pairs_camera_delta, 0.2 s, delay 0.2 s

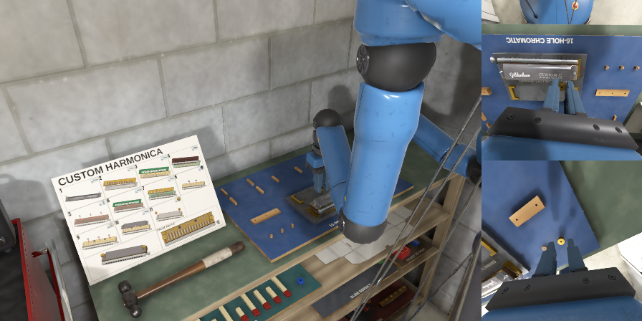R 510 32 1256, 5 86 51, 98 -13 13, 24. L 251 81 1114, 4 84 54, -93 24 -29, 15. Base. Camera 757, -5 -86 -51

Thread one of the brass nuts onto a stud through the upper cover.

R: position x=+0 y=+0 z=+0 rotation rx=+0.1 ry=+0.1 rz=+0.0 | L: position x=-1 y=+8 z=-9 rotation rx=-2.7 ry=-37.5 rz=-24.2 grip=-5 | base forward=+0 left=+0 turn_left=+0.0
